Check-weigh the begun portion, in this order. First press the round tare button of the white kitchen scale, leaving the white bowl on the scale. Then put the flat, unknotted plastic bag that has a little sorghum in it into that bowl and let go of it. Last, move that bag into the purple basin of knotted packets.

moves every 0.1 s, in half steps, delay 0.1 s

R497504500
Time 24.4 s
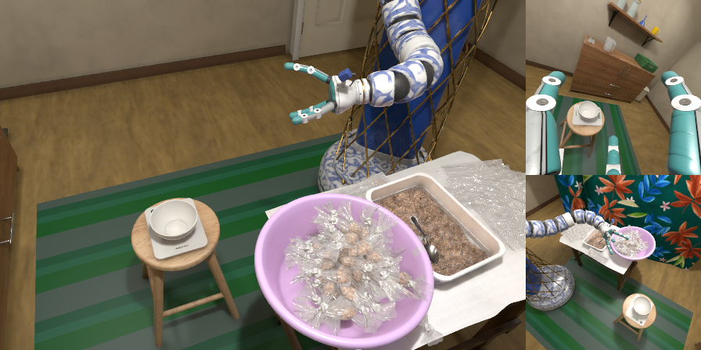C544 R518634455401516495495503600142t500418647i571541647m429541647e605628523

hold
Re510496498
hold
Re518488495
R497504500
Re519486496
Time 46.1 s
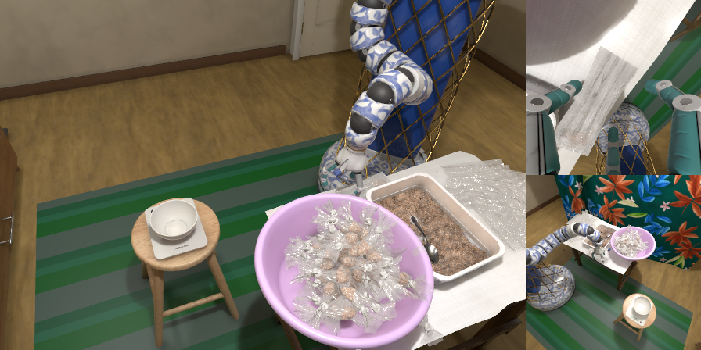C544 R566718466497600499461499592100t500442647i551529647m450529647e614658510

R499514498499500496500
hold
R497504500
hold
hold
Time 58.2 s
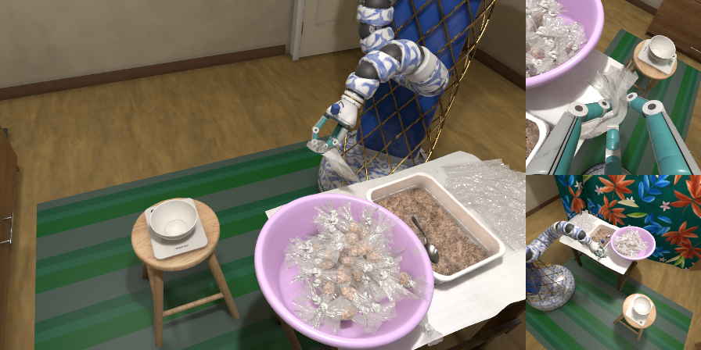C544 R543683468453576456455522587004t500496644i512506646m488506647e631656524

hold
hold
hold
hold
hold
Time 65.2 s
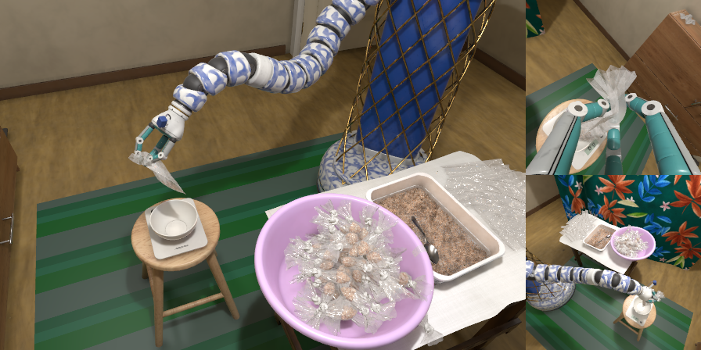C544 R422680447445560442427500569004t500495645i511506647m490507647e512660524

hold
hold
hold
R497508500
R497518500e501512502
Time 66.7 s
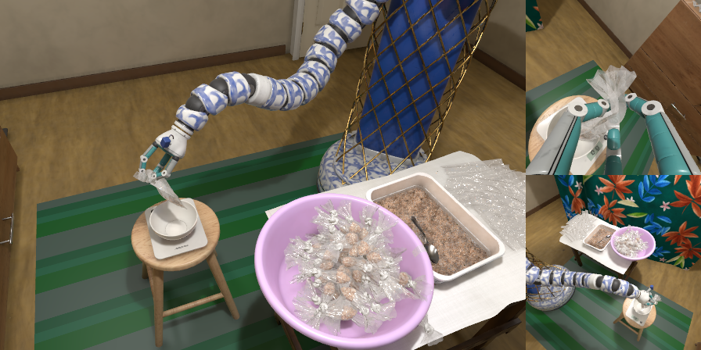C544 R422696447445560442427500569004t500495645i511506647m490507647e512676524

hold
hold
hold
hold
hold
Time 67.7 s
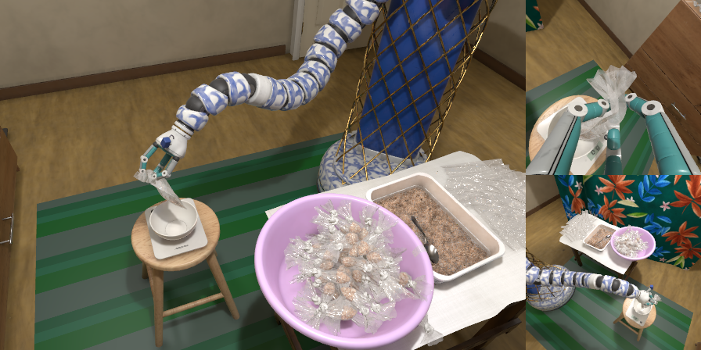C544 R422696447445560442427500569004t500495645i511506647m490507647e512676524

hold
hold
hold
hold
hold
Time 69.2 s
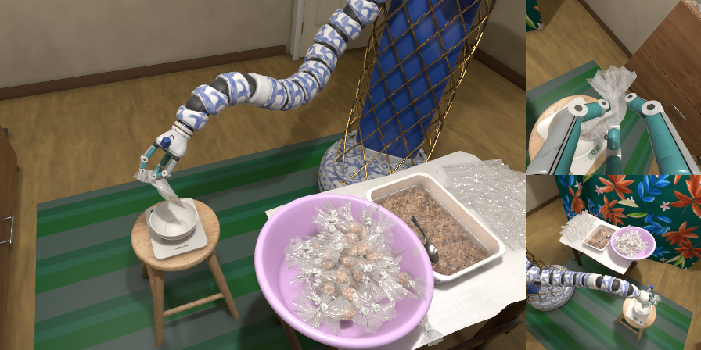C544 R422696447445560442427500569004t500495645i511506647m490507647e512676524

hold
hold
hold
hold
hold
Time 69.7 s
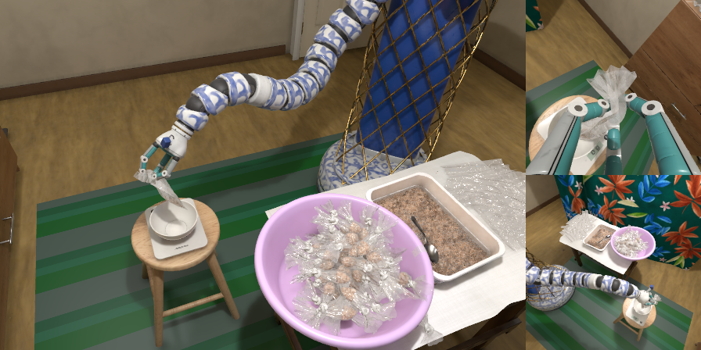C544 R422696447445560442427500569004t500495645i511506647m490507647e512676524

hold
hold
hold
hold
hold
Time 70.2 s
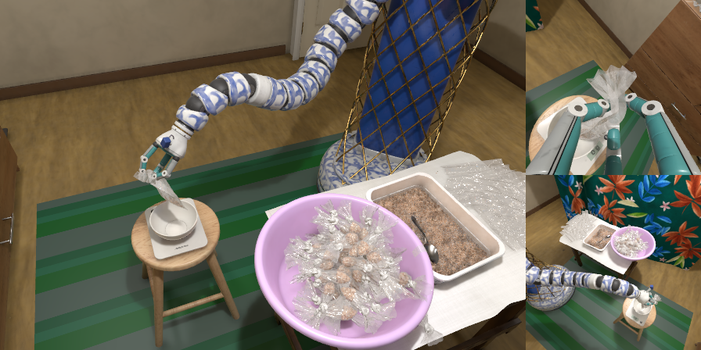C544 R422696447445560442427500569004t500495645i511506647m490507647e512676524

hold
hold
hold
hold
hold
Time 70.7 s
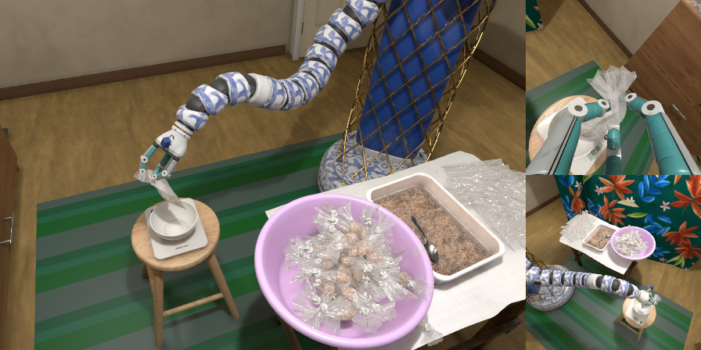C544 R422696447445560442427500569004t500495645i511506647m490507647e512676524

hold
hold
hold
hold
hold
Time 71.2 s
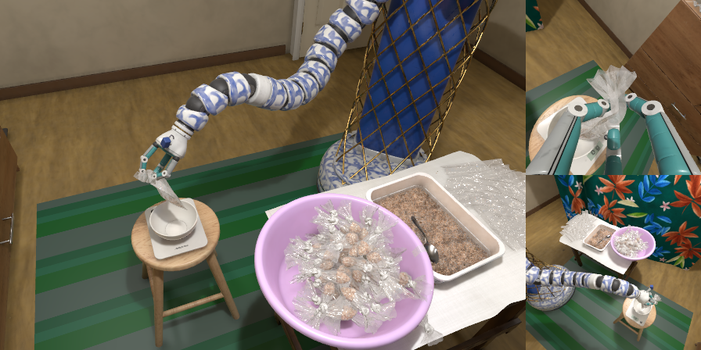C544 R422696447445560442427500569004t500495645i511506647m490507647e512676524

hold
hold
hold
hold
hold
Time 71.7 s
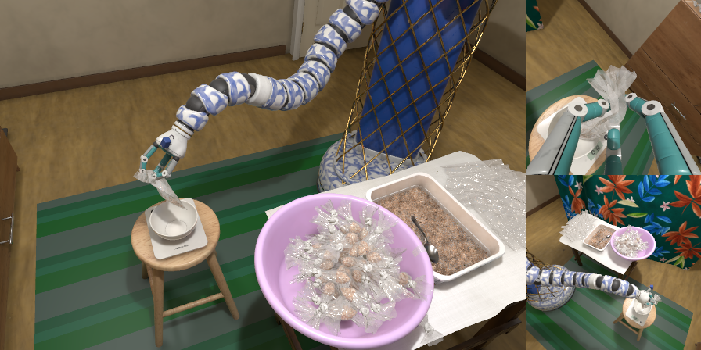C544 R422696447445560442427500569004t500495645i511506647m490507647e512676524

hold
hold
hold
hold
hold
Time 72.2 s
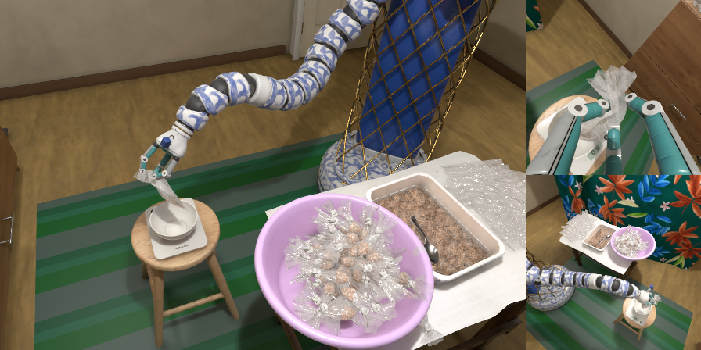C544 R422696447445560442427500569004t500495645i511506647m490507647e512676524

hold
hold
hold
hold
hold
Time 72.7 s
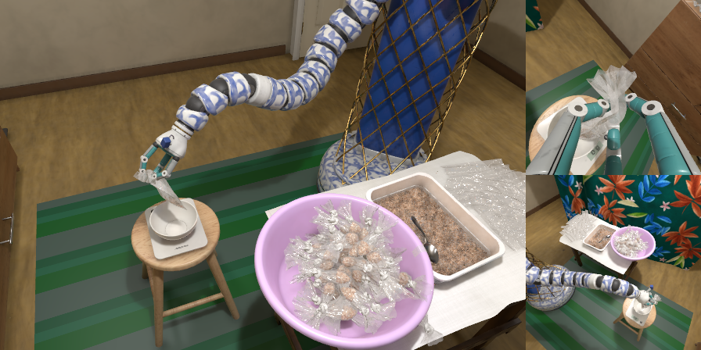C544 R422696447445560442427500569004t500495645i511506647m490507647e512676524

hold
hold
hold
hold
hold
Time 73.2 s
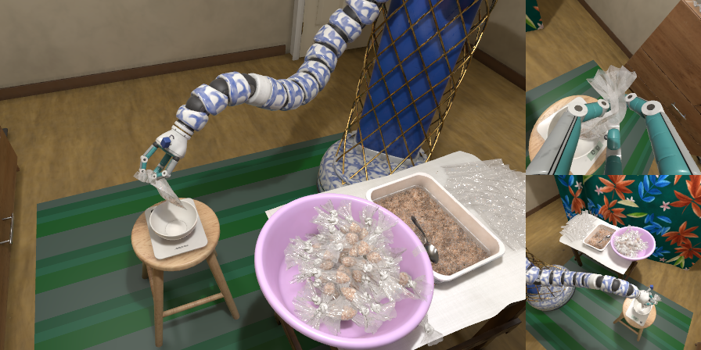C544 R422696447445560442427500569004t500495645i511506647m490507647e512676524

hold
hold
hold
hold
hold
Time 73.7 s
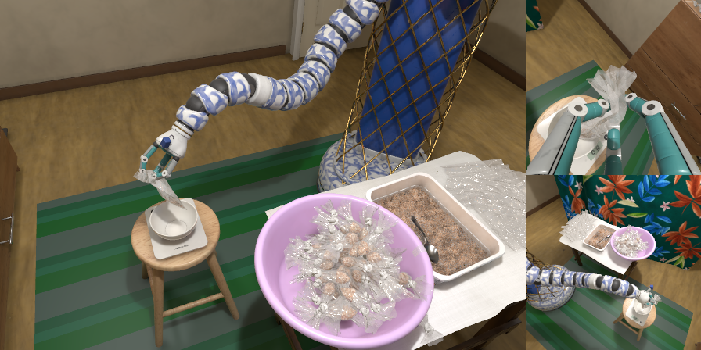C544 R422696447445560442427500569004t500495645i511506647m490507647e512676524

hold
hold
hold
hold
hold
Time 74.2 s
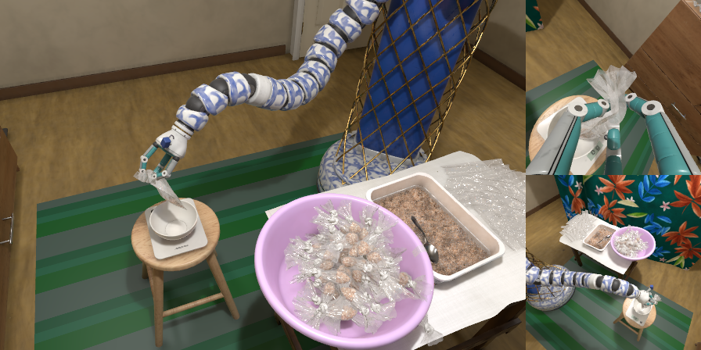C544 R422696447445560442427500569004t500495645i511506647m490507647e512676524

hold
hold
hold
hold
hold
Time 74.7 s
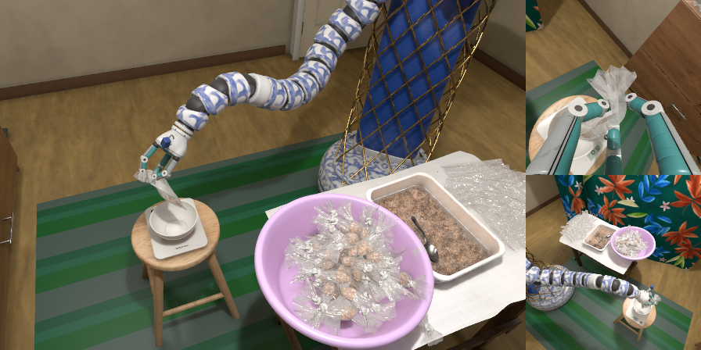C544 R422696447445560442427500569004t500495645i511506647m490507647e512676524

hold
hold
hold
hold
hold
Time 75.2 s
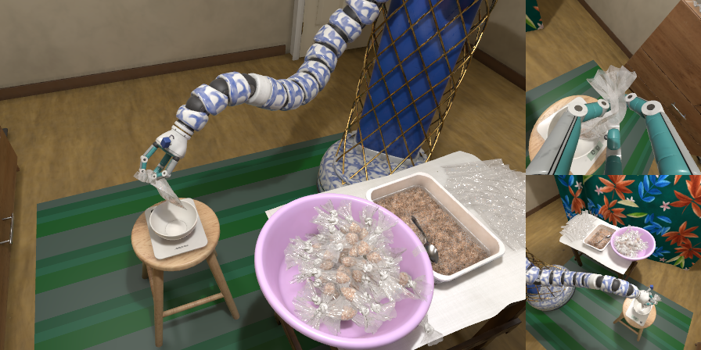C544 R422696447445560442427500569004t500495645i511506647m490507647e512676524

R499524498503500498500
R498546497504500495500
R497570495509500491500
R497582495510500490500
R496586491516500484500
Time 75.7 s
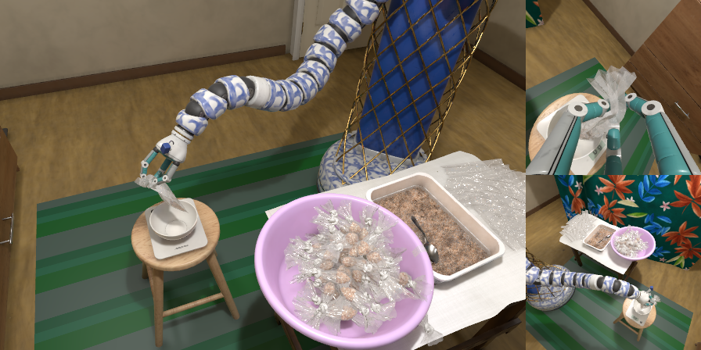C544 R422702447446563444427500569004t500495645i511506647m490507647e511678524

R496590488519500479500
R491588487524500476500e431460490
R488586489524500476500e430456483
R490576490519500482500e442464480
R489564495511500488500
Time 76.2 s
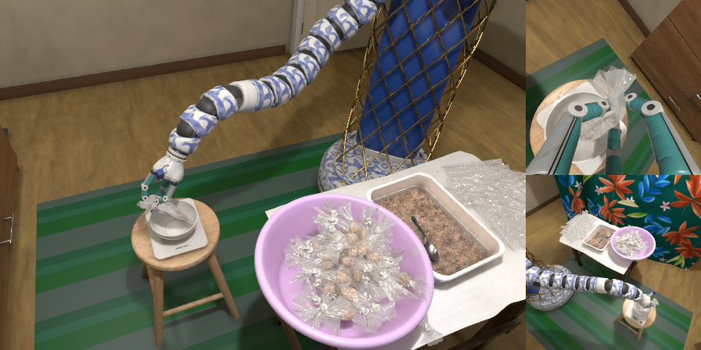C544 R422721444456577454427500569004t500495644i511506647m490507647e500674522

R495556496
R494542499
R499530498
R499516498
hold
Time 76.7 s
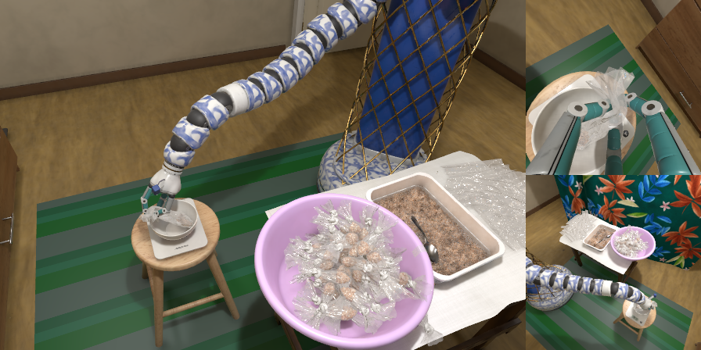C544 R420732444461582458427500569004t500495644i511506647m490507647e494671521

hold
R500504500
hold
hold
hold
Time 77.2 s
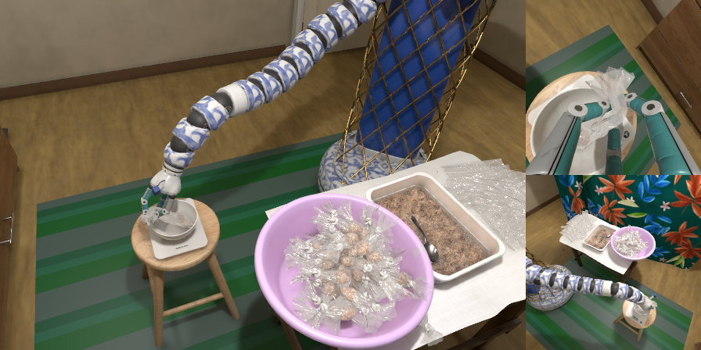C544 R420732444461582458427500569004t500495644i511506647m490507647e494671521

R498502501
hold
hold
hold
hold
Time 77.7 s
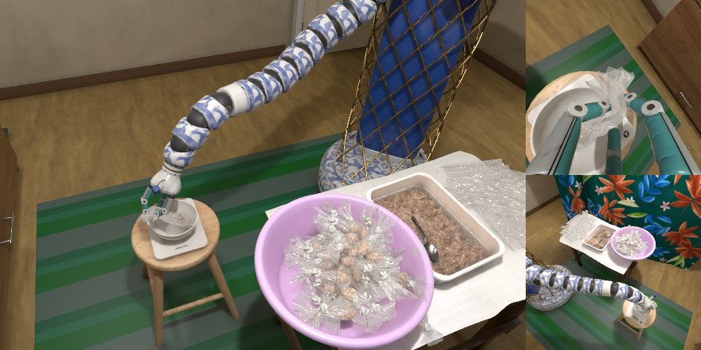C544 R420732444461582458427500569004t500495644i511506647m490507647e494671521

hold
hold
hold
hold
hold
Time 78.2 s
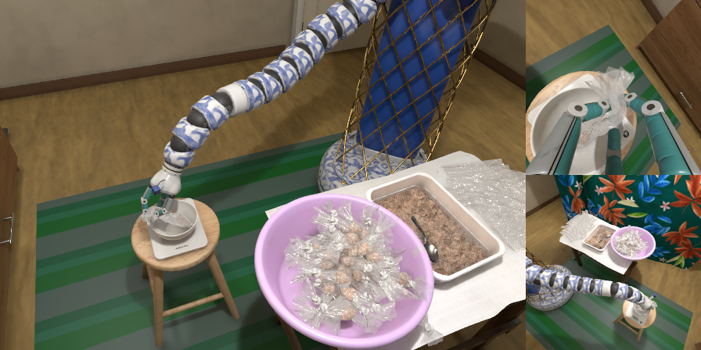C544 R420732444461582458427500569004t500495644i511506647m490507647e494671521

hold
hold
hold
hold
hold
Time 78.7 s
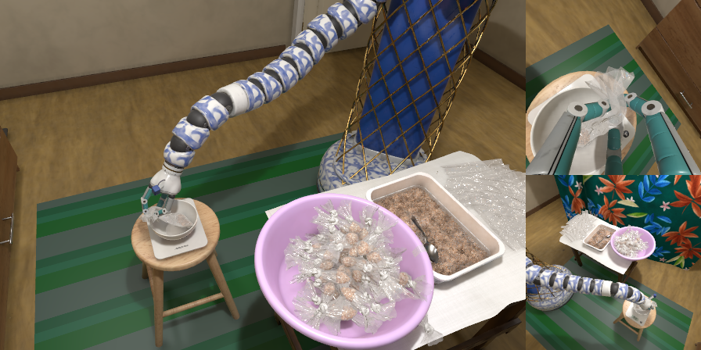C544 R420732444461582458427500569004t500495644i511506647m490507647e494671521

hold
hold
hold
hold
hold
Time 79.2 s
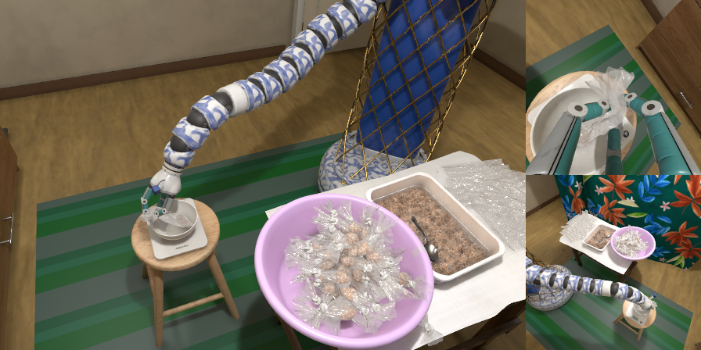C544 R420732444461582458427500569004t500495644i511506647m490507647e494671521

hold
Rt500483502i506505499m492503500
Rt500468502i519512499m479510500
Rt500460501i533520499m466518499
Rt500470500i531518500m470517500
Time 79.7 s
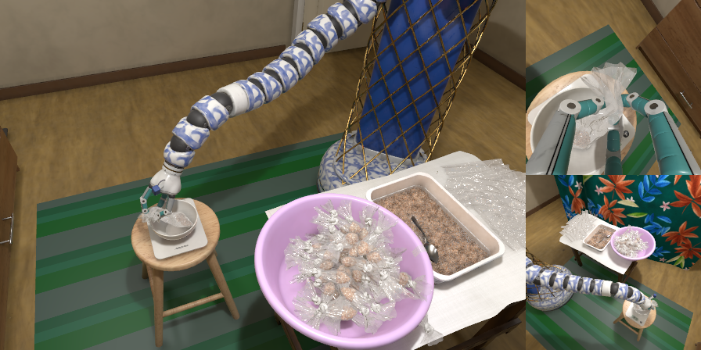C544 R420732444461582458427500569023t500480646i516509646m484509646e494671521

Rt500482500i518511500m482511500
Ri507504500
Rt500497500
hold
hold
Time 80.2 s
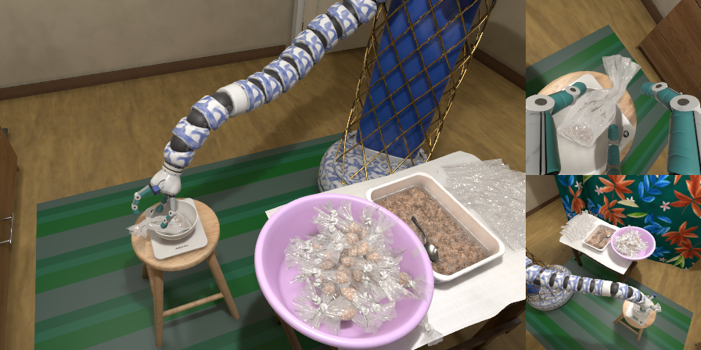C544 R420732444461582458427500569088t500448647i544526646m455526647e494671521

hold
hold
hold
hold
hold
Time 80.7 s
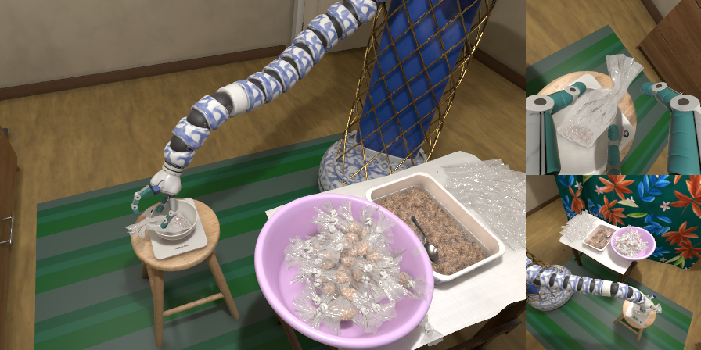C544 R420732444461582458427500569088t500448646i545526646m455526647e494671521

hold
hold
hold
hold
R500502500501500502500
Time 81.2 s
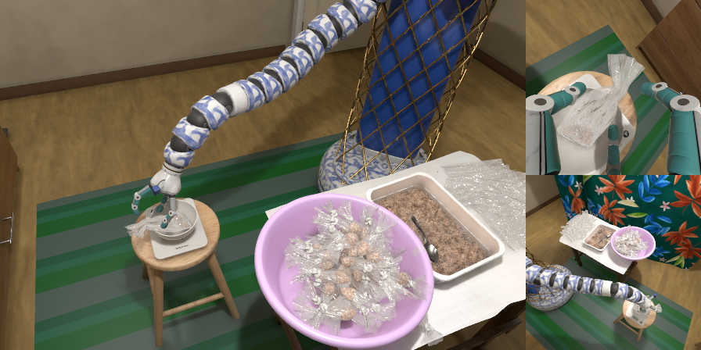C544 R420732444461582458427500569088t500448646i545526646m455526647e494671521

R504496502500498503500
R509488506500496507500
R515476514496492512500
R519468521496490515500
R520462528495490518500
